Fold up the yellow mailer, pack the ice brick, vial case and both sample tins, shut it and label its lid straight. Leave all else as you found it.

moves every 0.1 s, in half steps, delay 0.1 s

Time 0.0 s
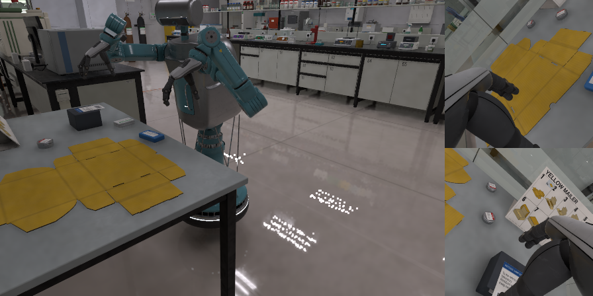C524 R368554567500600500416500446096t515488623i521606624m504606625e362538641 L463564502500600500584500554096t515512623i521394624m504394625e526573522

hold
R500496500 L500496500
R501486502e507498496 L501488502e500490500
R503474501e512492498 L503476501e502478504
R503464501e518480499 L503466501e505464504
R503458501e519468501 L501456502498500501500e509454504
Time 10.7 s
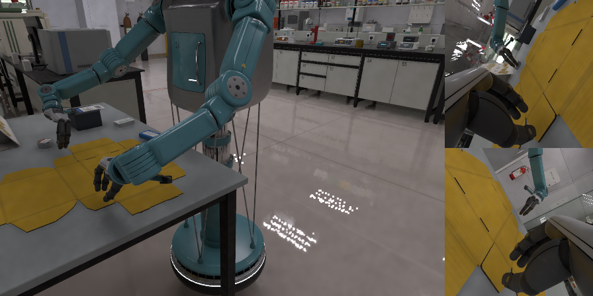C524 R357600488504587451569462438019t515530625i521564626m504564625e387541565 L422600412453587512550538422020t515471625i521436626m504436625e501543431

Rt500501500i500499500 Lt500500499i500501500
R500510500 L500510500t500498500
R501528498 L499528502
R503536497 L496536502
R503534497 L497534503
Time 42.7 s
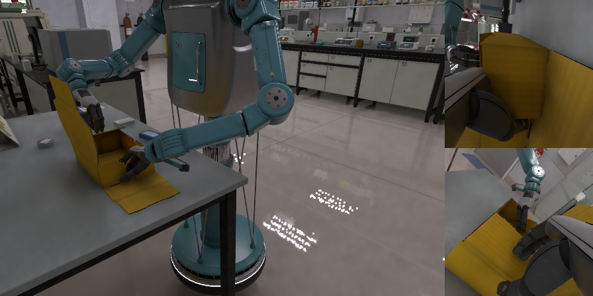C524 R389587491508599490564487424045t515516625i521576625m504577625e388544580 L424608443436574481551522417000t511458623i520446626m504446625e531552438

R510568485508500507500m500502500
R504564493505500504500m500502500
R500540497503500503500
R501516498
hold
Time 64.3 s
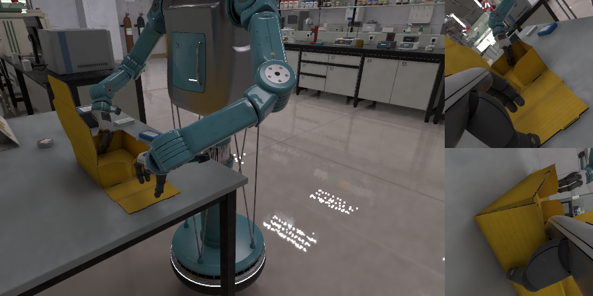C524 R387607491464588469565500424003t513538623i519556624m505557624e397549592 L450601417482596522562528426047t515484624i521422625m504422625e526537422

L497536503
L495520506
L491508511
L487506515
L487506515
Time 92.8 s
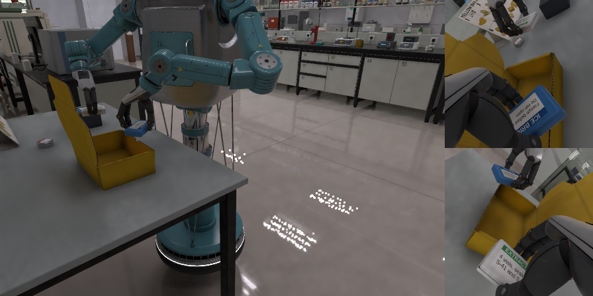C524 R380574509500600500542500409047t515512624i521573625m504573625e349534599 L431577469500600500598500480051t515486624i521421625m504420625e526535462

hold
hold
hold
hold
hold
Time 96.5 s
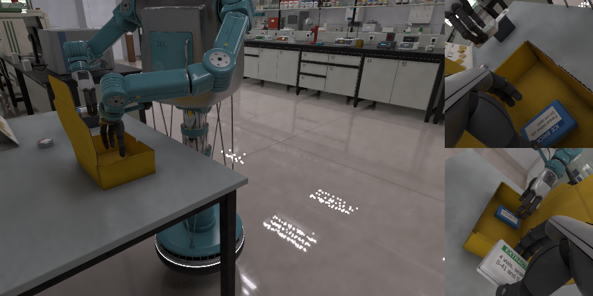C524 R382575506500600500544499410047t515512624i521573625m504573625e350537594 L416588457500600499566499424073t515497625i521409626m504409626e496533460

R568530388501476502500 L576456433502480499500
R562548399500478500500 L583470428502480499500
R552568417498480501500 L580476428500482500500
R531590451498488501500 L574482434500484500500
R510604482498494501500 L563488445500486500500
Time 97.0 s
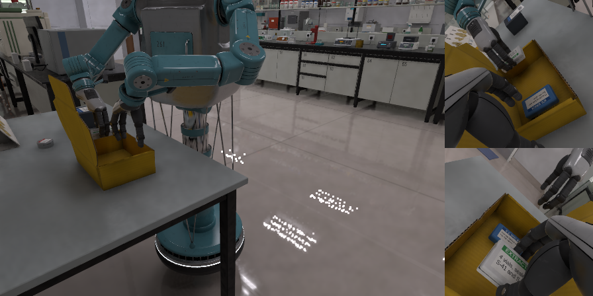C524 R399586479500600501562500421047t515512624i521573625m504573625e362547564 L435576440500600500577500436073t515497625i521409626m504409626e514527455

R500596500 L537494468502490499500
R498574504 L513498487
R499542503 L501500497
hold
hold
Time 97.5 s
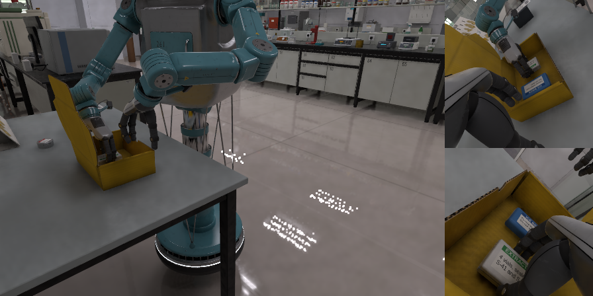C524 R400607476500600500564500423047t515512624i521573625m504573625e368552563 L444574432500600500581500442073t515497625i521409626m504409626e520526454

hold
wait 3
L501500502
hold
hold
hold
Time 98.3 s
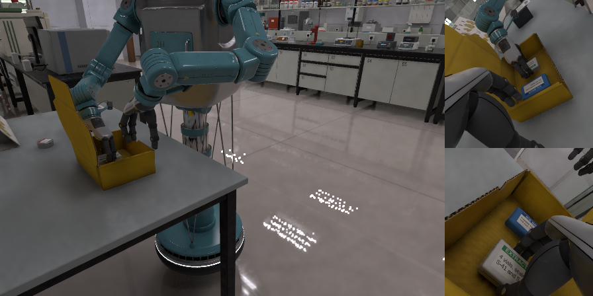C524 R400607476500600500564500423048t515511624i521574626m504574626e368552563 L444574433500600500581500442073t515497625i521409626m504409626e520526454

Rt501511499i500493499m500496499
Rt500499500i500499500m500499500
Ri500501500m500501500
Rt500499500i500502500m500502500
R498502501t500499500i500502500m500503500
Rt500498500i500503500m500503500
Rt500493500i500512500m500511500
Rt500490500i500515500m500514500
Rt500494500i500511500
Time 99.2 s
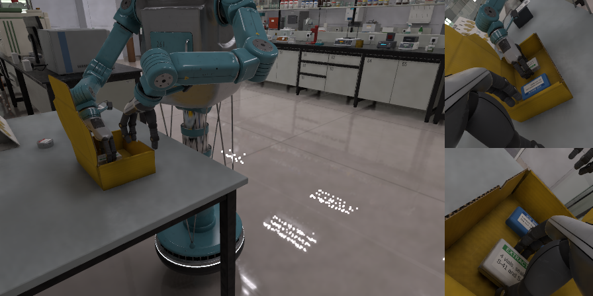C524 R400607477500600500564500423058t515507624i521580626m504580626e368552563 L444574433500600500581500442073t515497625i521409626m504409626e520526454

Rt500499500
R500492500
R500480500
R500446500500502500500
R502402499499504503500
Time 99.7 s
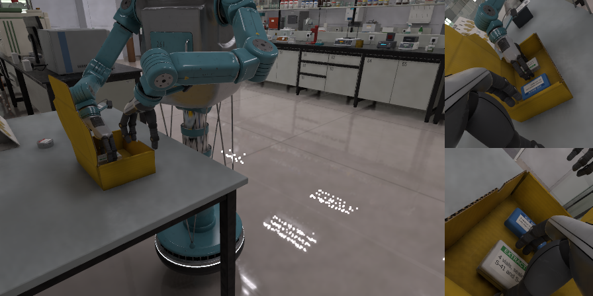C524 R400605477500600500564500423074t515502625i521590626m504591626e368551563 L444574433500600500581500442073t515497625i521409626m504409626e520526454

R484388517499506505500
R454410547496512509500
R426446575496514509500
R411476592496514509500 L498500501
R403494599497512511500
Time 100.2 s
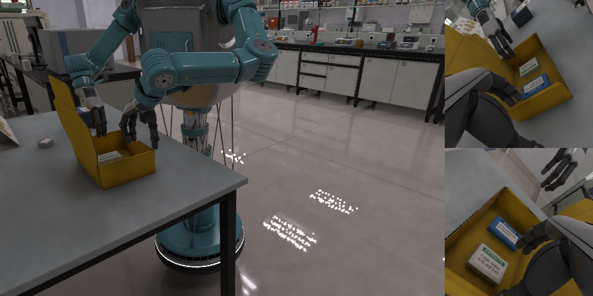C524 R391583485494600497557501418073t515502625i521591626m504591626e357545572 L444574433500600500581500442073t515497625i521409626m504409626e520526454

R402504600497512511500
R401508598498512508500
R400510596498512508500
R394512588497514511500
R390514577496516512500
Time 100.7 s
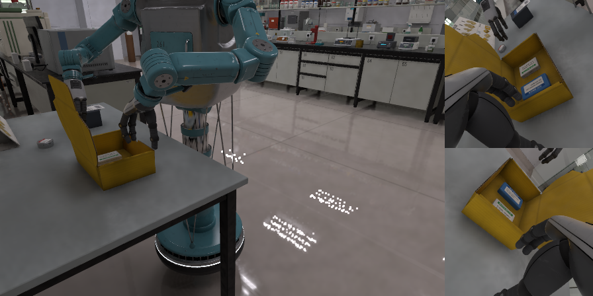C524 R365583511484599495547503412073t515502625i521591626m504591626e347530604 L444574433500600500581500442073t515497625i521409626m504409626e520526454

R381516551497516514500
R374516516496518516500
R377518472494520518500
R393518429493520516500
R414516398495518515500
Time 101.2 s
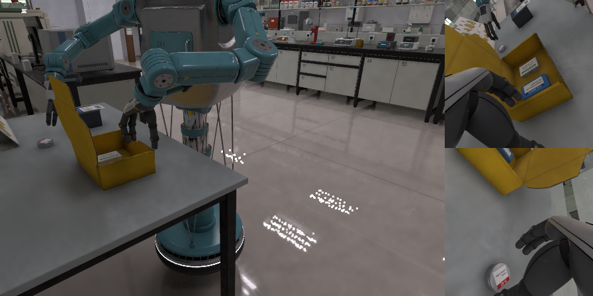C524 R333587520471596494532504405073t515502625i521591626m504591626e344518613 L444574433500600500581500442073t515497625i521409626m504409626e520526454

R431514380496516512500
R445512372496516512500
R449512367496514512500
R450512369497514514500
R451514370495514515500
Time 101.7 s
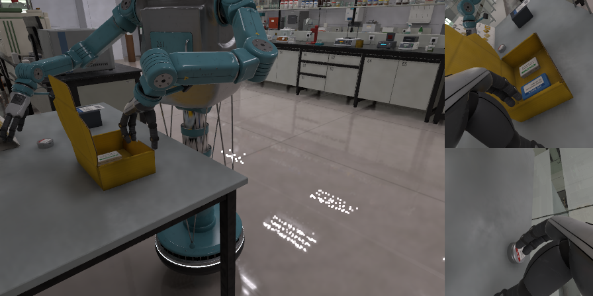C524 R313591490461592496517503401073t515502625i521591626m504591626e348536583 L444574433500600500581500442073t515497625i521409626m504409626e520526454

R462526392495514515500
R481546430494514513500
R495546465496510509500
R501524486499504505500
hold
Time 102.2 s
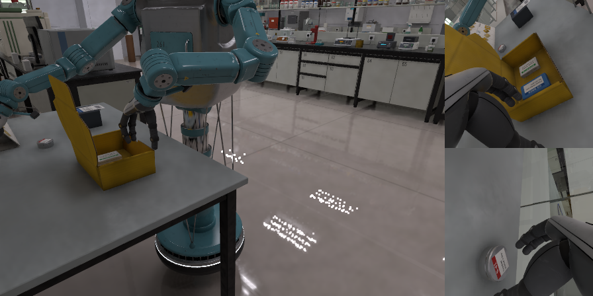C524 R304600468451587498504500400073t515502625i521591626m504591626e357537554 L444574433500600500581500442073t515497625i521409626m504409626e520526454

R502500496
hold
R502510499t500495500i500505500m500505500
R501526497
R501534495
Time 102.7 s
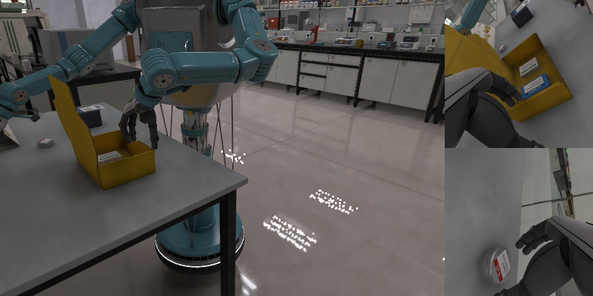C524 R304601468450587498504500400076t515501625i521592626m504592626e358537553 L444574433500600500581500442073t515497625i521409626m504409626e520526454

R500532496
R499524498
hold
hold
hold
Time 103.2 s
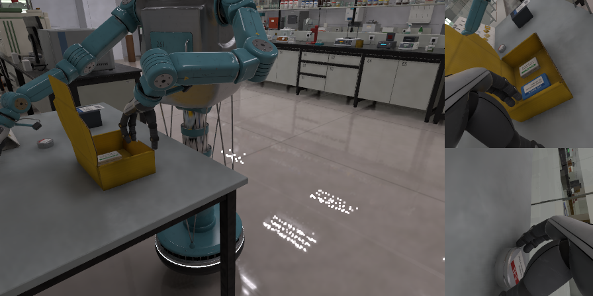C524 R304608467450587498504500400083t515497624i521595626m504595626e361536546 L444574433500600500581500442073t515497625i521409626m504409626e520526454

hold
hold
R501502502
hold
R501500502
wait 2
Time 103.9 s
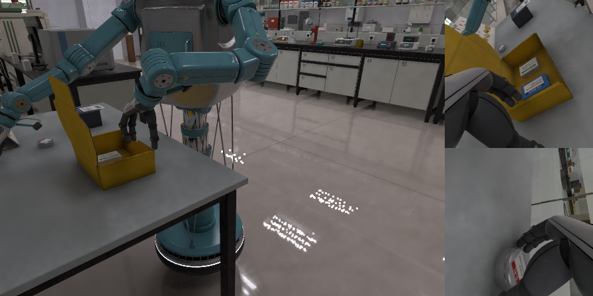C524 R304608467450587498504500400083t515497624i521595626m504595626e361536547 L444574433500600500581500442073t515497625i521409626m504409626e520526454

Rt501502500i500499500m500498500
Rt501504500i500497500m500496500
Rt500504500m500496500
Rt500504500i500497500m500495500
Rt500504500i500497500m500495500
Rt500504500i500497500m500495500
Rt500504500i500497500m500495500
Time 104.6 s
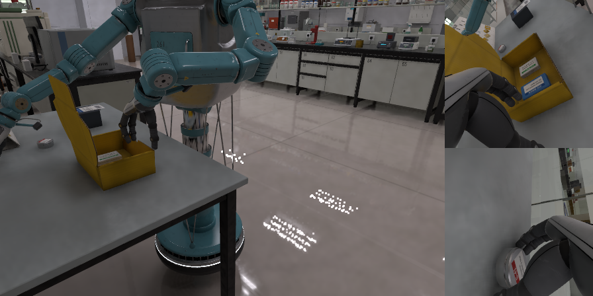C524 R304608467450587498504500400072t515503625i521591626m504589626e361536547 L444574433500600500581500442073t515497625i521409626m504409626e520526454

Rt500504500i500497500m500495500
Rt500504500i500497500m500495500
Rt500504500i500497500m500495500
Rt500504500i500497500m500495500
Rt500504500i500496500m500494500
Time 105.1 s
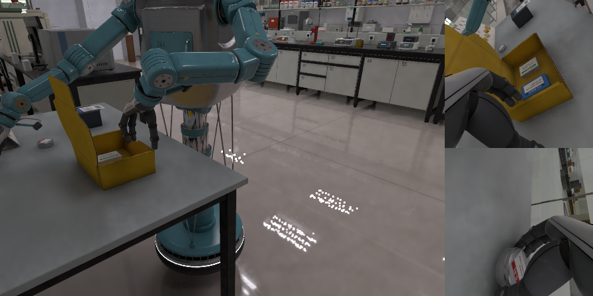C524 R304608467450587498504500400061t515509625i521587626m504582626e361536547 L444574433500600500581500442073t515497625i521409626m504409626e520526454

Rt500504500m500494500
Rt500504500i500496500m500494500
Rt500499500i500496500m500500499
Ri500496500
Ri500495500
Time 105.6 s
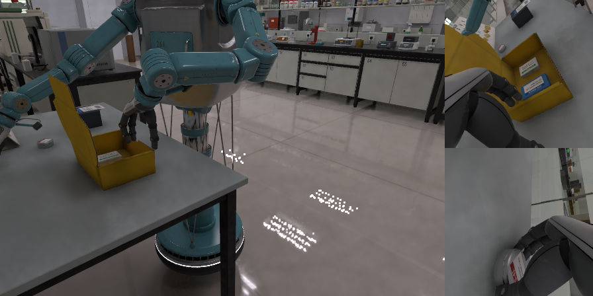C524 R304608467450587498504500400052t515511625i521581626m504576626e361536547 L444574433500600500581500442073t515497625i521409626m504409626e520526454

Ri500495500
Ri500494500
Ri500494500
Rt500506500i500497499m500499500
Rt501514499i500494499m500497500
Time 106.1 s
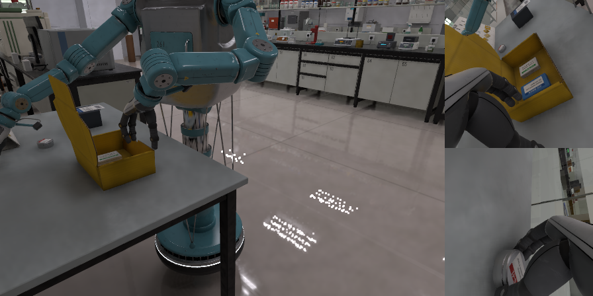C524 R304608467450587498504500400051t515509625i521574626m504577625e361536547 L444574433500600500581500442073t515497625i521409626m504409626e520526454

Rt501522497i500489497m500494499
Ri500487497
Rt501521497i500484497m500493499
hold
R500498500i499484497 L504500507500496500500
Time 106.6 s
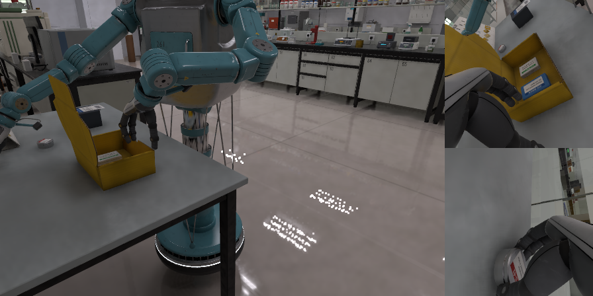C524 R304608467450587498504500400046t515514624i521575625m504575625e361536547 L444574433500600500581500442073t515497625i521409626m504409626e520526454

R500488500t502521497 L526502535500480500500
R500472504 L547502565498462501500e609498525
R508452521498494501500 L552500574500460500500
R515438540500486500500 L542500566501466502500
R521444565500482500500 L528500546501476502500
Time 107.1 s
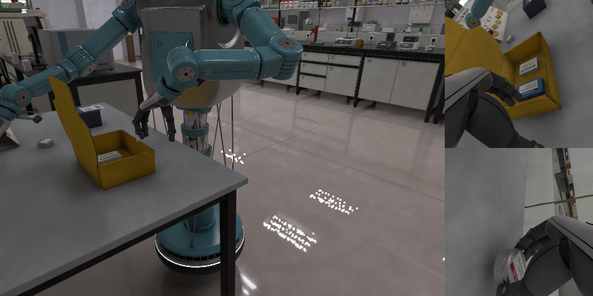C524 R306600470450586496507500400046t515513624i521575626m504575625e358538554 L453574445500600499593499463073t515497625i521409626m504409626e538525459

R533462597499482498500 L514500522
R545476623499482498500 L504500507502498499500
R548482632502482499500
R551484630502482499500
R557484627502480499500 L499500498500500500500
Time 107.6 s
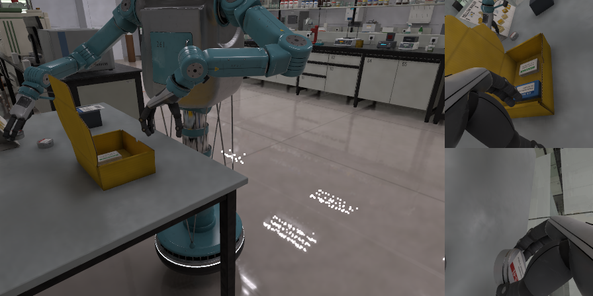C524 R315591498451586488523500403046t515513624i521575626m504575625e349537591 L455574450500600500596500471073t515497625i521409626m504409626e545524462

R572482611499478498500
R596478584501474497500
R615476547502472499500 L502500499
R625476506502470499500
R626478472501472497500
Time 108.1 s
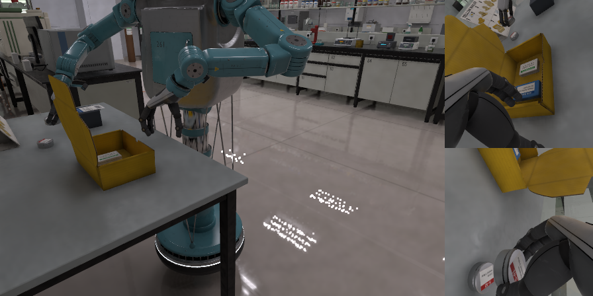C524 R340586519454586478544500410046t515513624i521575626m504575625e347519617 L455574450500600500596500471073t515497625i521409626m504409626e545524461

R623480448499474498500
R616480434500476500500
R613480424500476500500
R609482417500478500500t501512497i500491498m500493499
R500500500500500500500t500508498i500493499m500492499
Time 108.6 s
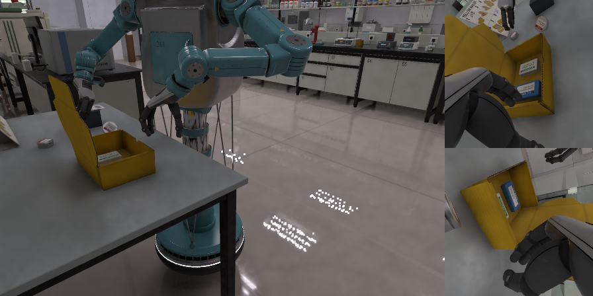C524 R371580503461586468564500423016t517533622i520559623m504569624e351535606 L455574449500600500596500471073t515497625i521409626m504409626e545524461

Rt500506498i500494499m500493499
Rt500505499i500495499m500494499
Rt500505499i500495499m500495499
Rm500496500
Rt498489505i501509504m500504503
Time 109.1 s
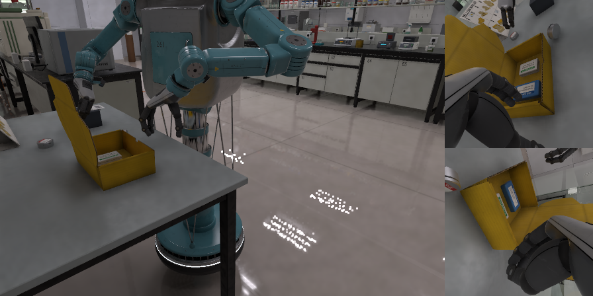C524 R369581505460586469562500422000t517541620i521552622m504558622e351535606 L456574449500600500596500471073t515497625i521409626m504409626e545524462

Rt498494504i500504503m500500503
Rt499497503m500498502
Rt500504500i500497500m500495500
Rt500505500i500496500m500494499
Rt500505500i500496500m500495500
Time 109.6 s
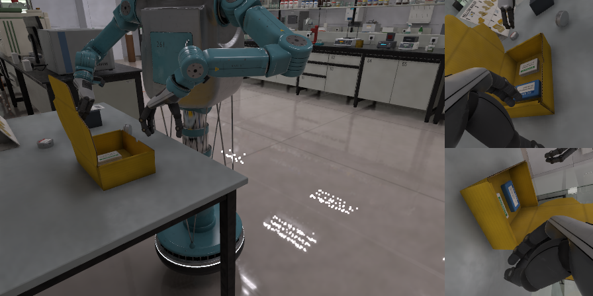C524 R368581505460586469562500421004t515537624i521555625m504556625e351535606 L455574449500600500596500471073t515497625i521409626m504409626e545524461

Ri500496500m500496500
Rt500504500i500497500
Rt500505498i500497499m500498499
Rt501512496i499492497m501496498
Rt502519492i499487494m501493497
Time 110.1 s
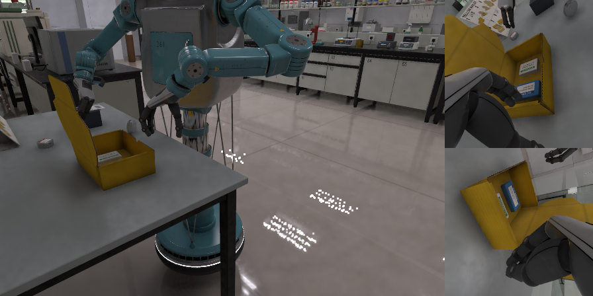C524 R368581505460586469562500421000t515542624i521552625m504551625e351535606 L455574449500600500596500471073t515497625i521409626m504409626e545524461

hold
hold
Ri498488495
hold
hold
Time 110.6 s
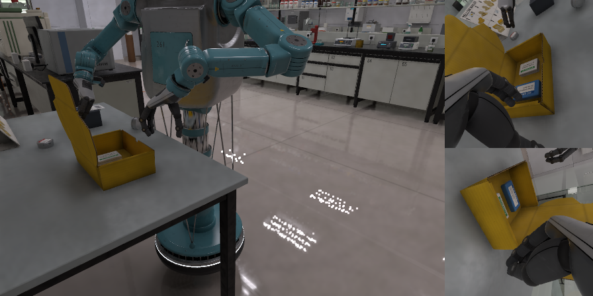C524 R368581505460586469562500421000t515544623i521551625m505549624e351535606 L455574449500600500596500471073t515497625i521409626m504409626e545524461

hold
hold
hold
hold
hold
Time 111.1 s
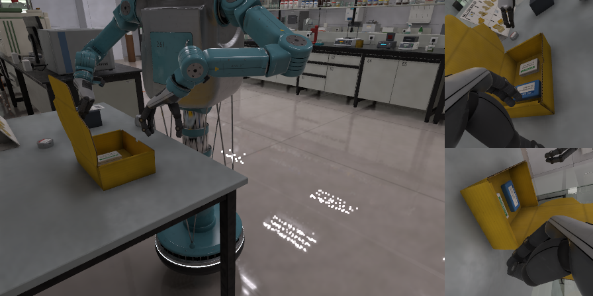C524 R368581505460586469562500421000t514544623i520551625m505549624e351535606 L455574449500600500596500471073t515497625i521409626m504409626e545524461

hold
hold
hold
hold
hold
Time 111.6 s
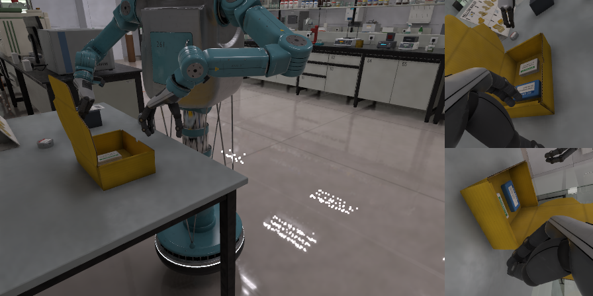C524 R368581505460586469562500421000t514544623i520551625m505549624e351535606 L455574449500600500596500471073t515497625i521409626m504409626e545524461

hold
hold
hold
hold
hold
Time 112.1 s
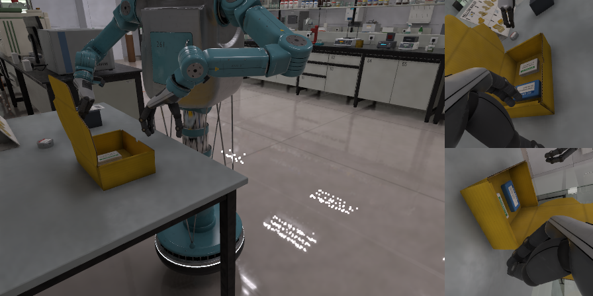C524 R368581505460586469562500421000t514544623i520551625m505549624e351535606 L455574449500600500596500471073t515497625i521409626m504409626e545524461

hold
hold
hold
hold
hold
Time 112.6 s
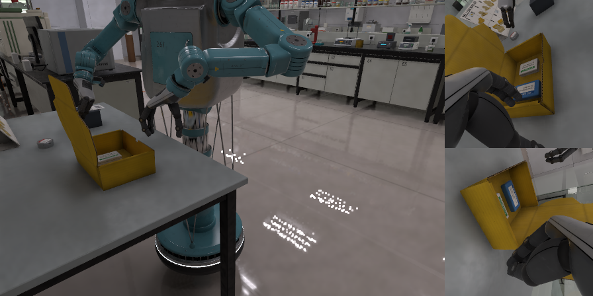C524 R368581505460586469562500421000t514544623i520551625m505549624e351535606 L455574449500600500596500471073t515497625i521409626m504409626e545524461

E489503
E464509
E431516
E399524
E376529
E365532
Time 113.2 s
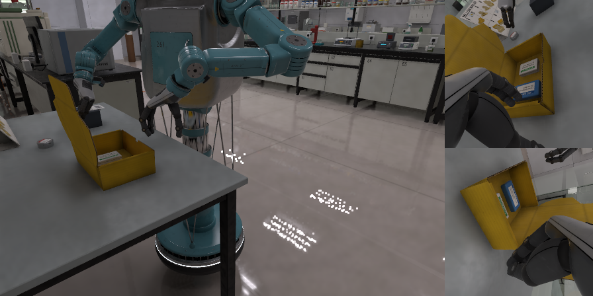C524 R368581505460586469562500421000t514544623i520551625m505549624e351535606 L455574449500600500596500471073t515497625i521409626m504409626e545524461

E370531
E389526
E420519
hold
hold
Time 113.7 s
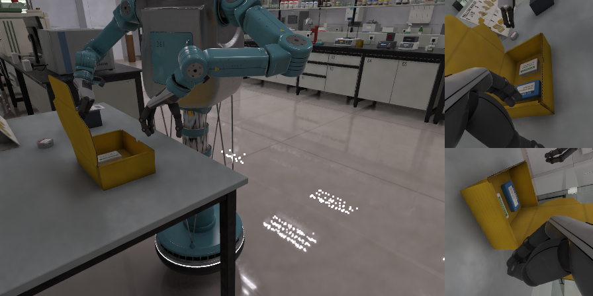C524 R368581505460586469562500421000t514544623i520551625m505549624e351535606 L455574449500600500596500471073t515497625i521409626m504409626e545524461

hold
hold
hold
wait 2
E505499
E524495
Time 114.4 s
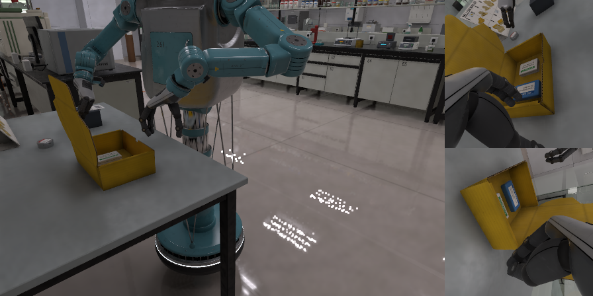C524 R368581505460586469562500421000t514544623i520551625m505549624e351535606 L455574449500600500596500471073t515497625i521409626m504409626e545524461

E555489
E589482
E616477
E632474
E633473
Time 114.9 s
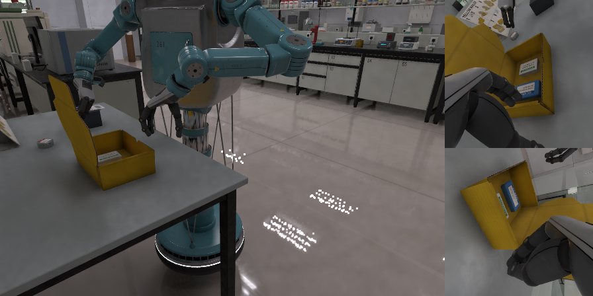C524 R368581505460586469562500421000t514544623i520551625m505549624e351535606 L455574449500600500596500471073t515497625i521409626m504409626e545524461

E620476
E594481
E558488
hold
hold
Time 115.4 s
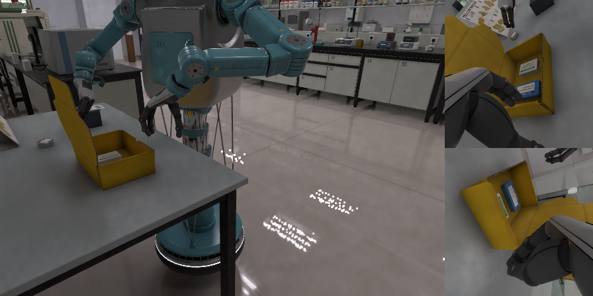C524 R368581505460586469562500421000t514544623i520551625m505549624e351535606 L455574449500600500596500471073t515497625i521409626m504409626e545524461

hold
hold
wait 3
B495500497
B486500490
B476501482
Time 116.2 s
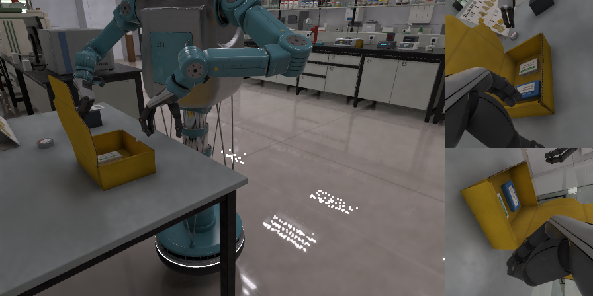C524 R368581505460586469562500421000t514544623i520551625m505549624e351535607 L455575450500600500596500471073t515497625i521409626m504409626e545524462

B466502475
B457502468
B449503462
B443503458
B438504455
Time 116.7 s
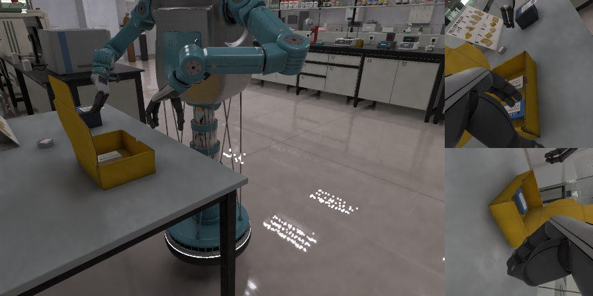C524 R375581532457586474553500415000t514544623i520551625m505549624e368535635 L455575468500600500592500461073t515497625i521409626m504409626e546524470

B435504452
B433504451
B434504451
B436505453
B440504455
